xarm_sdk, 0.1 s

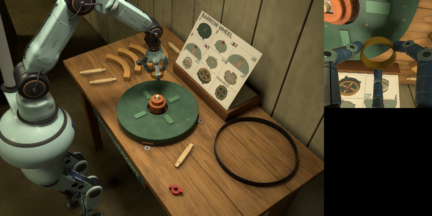R 519 -56 169, 9 2 -100, 41 91 5, 60, tips 0 -38 146, 33 19 146, -33 19 147. Base. Camera -123 -1095 1207, 37 58 -73, 84 -54 0
arm.set_servo_cartesian([518.6, -55.6, 168.9, 176.9, 4.3, 155.3])
arm.set_gripper_position(362)
arm.move_thumb(0.0, -37.9, 146.4)
arm.move_index(33.3, 19.3, 146.5)
arm.move_middle(-33.1, 19.2, 146.6)
base.move(0.0, 0.0, 0.0)

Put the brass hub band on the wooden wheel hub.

arm.set_servo_cartesian([491.9, -99.0, 168.2, 177.1, 4.3, 153.2])
arm.set_gripper_position(273)
arm.move_thumb(0.0, -33.1, 145.5)
arm.move_index(26.2, 15.6, 144.5)
arm.move_middle(-26.0, 14.7, 144.8)
base.move(0.1, 0.1, 0.0)
